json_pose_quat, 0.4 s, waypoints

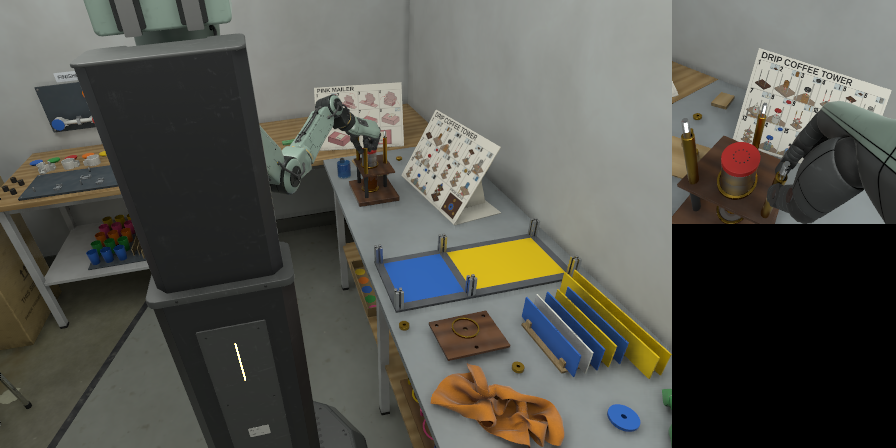R 657 -467 225, 34 -6 -94, 0 -100 7, 4, tips 20 40 148, 21 70 150, 9 54 76, -13 52 67. Base. Camera -811 -121 885, 83 -12 -54, -19 -98 -7
{"arm": {"position": [0.657, -0.467, 0.225], "rotation": [0.033, 0.984, 0.008, 0.174], "gripper": 0.004, "thumb": [0.020, 0.040, 0.148], "index": [0.021, 0.070, 0.150], "middle": [0.009, 0.054, 0.076], "ring": [-0.013, 0.052, 0.067]}, "base": [0.000, 0.000, 0.000]}

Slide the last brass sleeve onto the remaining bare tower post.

{"arm": {"position": [0.658, -0.467, 0.226], "gripper": 0.009, "thumb": [0.020, 0.035, 0.148], "index": [0.021, 0.077, 0.150], "middle": [0.009, 0.054, 0.077], "ring": [-0.013, 0.052, 0.068]}}
